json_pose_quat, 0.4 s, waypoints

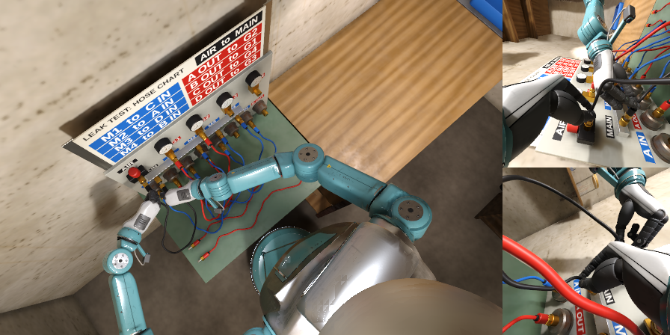R 550 208 1039, 51 24 -83, 26 87 42, 0, tips 10 39 124, 17 49 125, 6 44 70. L 559 242 1136, 67 -33 -66, -1 89 -45, 0, tips 14 -38 125, 16 -55 126, 7 -45 63. Base. Camera 236 106 2104, 19 -16 -97, -64 -77 0
{"right": {"position": [0.550, 0.208, 1.039], "rotation": [0.238, 0.183, 0.938, 0.175], "gripper": 0.000, "thumb": [0.010, 0.039, 0.124], "index": [0.017, 0.049, 0.125], "middle": [0.006, 0.044, 0.070]}, "left": {"position": [0.559, 0.242, 1.136], "rotation": [0.350, -0.089, 0.907, -0.216], "gripper": 0.000, "thumb": [0.014, -0.038, 0.125], "index": [0.016, -0.055, 0.126], "middle": [0.007, -0.045, 0.063]}, "base": [0.000, 0.000, 0.000]}

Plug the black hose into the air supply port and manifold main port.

{"right": {"position": [0.564, 0.206, 1.038], "rotation": [0.240, 0.183, 0.937, 0.174], "thumb": [0.015, 0.049, 0.121], "index": [0.018, 0.043, 0.123], "middle": [0.006, 0.044, 0.069]}, "left": {"position": [0.565, 0.242, 1.136], "rotation": [0.353, -0.091, 0.906, -0.215], "thumb": [0.017, -0.062, 0.115], "index": [0.020, -0.032, 0.115]}}
